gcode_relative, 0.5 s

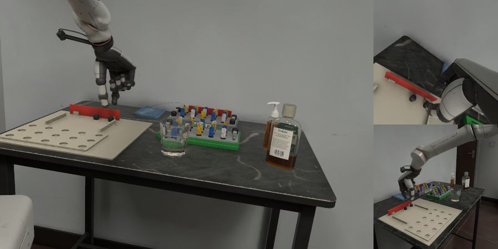R 849 -224 823, -6 -3 -100, 87 -49 -3, 22, tips 21 36 177, 22 97 179, 9 62 105, -14 57 94, -30 55 84. Base. Camera -288 -203 1078, 93 -24 -27, -22 -97 9

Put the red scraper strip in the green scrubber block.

G91 G1 X19.4 Y33.0 Z-5.8 A1.5 B-1.8 C5.8 S21.4
